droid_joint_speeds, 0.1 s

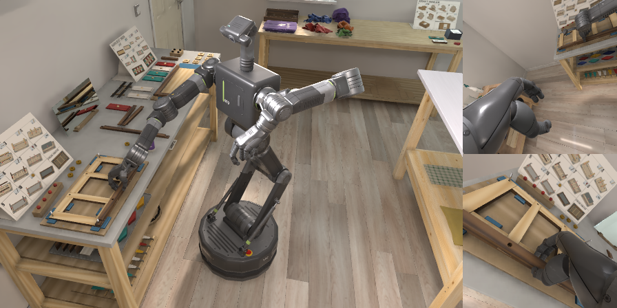R joints 71 -2 -78 38 31 -83 95, 646 -85 41, 2 0 -100, 64 -77 1, 17, tips 15 31 124, 23 63 125, 6 63 125, -10 36 61, -21 39 53. L joints 27 128 -18 118 -49 49 172, 333 396 361, 0 -1 -100, -95 30 0, 46, tips 15 -16 124, 24 -77 125, 6 -77 125, -10 -40 66, -22 -39 60. Torso joints 383. Base. Camera 967 1093 1119, -50 -61 -62, -78 63 1

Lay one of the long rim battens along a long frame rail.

[0.00, 0.02, 0.03, 0.01, 0.03, 0.00, -0.02, 0.98, 0.000, 0.000, 0.000, 0.000, 0.000, 0.000, 0.000, 0.000, 0.000, 0.000, 0.000, 0.000, 0.000, 0.000, 0.000, 0.00, 0.00, 0.00, 0.00, 0.00, 0.00, 0.00, 0.52, 0.000, 0.000, 0.000, 0.000, 0.000, 0.000, 0.000, 0.000, 0.000, 0.000, 0.000, 0.000, 0.000, 0.000, 0.000, 0.000, 0.000, 0.000, 0.00]
